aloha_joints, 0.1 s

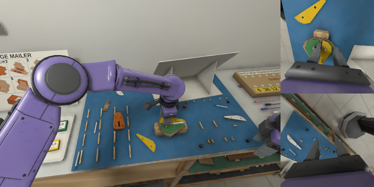R joints 144 103 47 128 40 131 96, 359 -400 146, 0 0 -100, -91 42 0, 49. L joints 118 -9 51 76 -31 -69 4, 496 -85 85, 6 -1 -100, 98 17 5, 42. Torso joints 725. Base. Camera 130 5 622, 69 4 -72, 6 -100 0
[2.060, -0.156, 0.888, 1.324, -0.533, -1.210, 0.062, 0.45, 2.508, 1.791, 0.819, 2.235, 0.704, 2.286, 1.684, 0.52, 0.725, 0.000, 0.000, 0.000]

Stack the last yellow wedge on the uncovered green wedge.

[2.071, -0.152, 0.893, 1.328, -0.524, -1.220, 0.064, 0.53, 2.508, 1.791, 0.819, 2.235, 0.704, 2.286, 1.684, 0.52, 0.725, 0.000, 0.000, 0.000]
